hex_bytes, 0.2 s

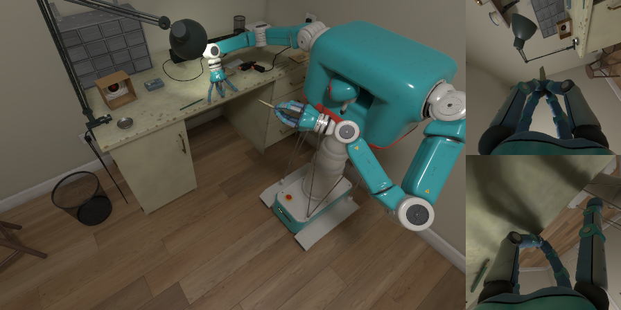R -48 771 1036, 24 90 -37, 44 -44 -78, 0, tips 0 -8 117, 83 0 119, 0 2 119, -76 0 122. L 148 514 619, -89 -3 45, 17 91 39, 4, tips 0 8 122, 5 0 122, 0 -9 123, -5 0 123. Camera 1540, 0 77 64, 100 -1 0

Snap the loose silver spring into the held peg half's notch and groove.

83482C7E4909795939FFF800800800800800800800800800800800800800800800800800800FFF800800800800800800800800800800800800
